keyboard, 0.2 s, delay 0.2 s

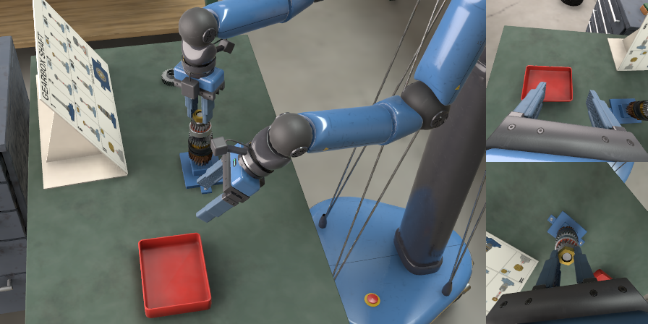R -67 975 1077, 0 100 0, 88 0 -48, 27. L -45 967 828, -67 74 -3, -3 0 100, 74. Base. Camera 1155, 2 72 69, 100 -3 0

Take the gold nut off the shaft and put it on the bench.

R> q22 x10
